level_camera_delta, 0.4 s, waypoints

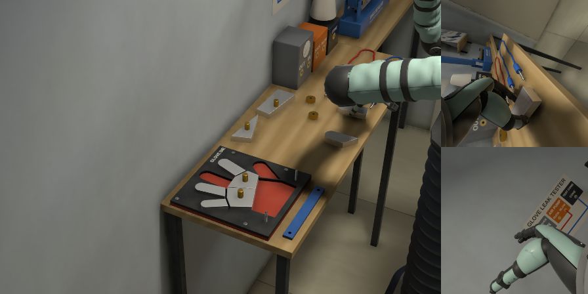R 294 614 1605, -90 -17 -41, -42 5 91, 81, tips 13 -10 103, 18 89 104, 3 89 105. L 356 1074 1596, -40 90 14, -33 0 -94, 18, tips 13 -17 104, 13 -60 105, 6 -37 59. Base. Camera 1096, -1 60 80, 100 2 0

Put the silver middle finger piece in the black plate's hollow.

R500500500 L500454500500500500485t501486497i502515497m500500496
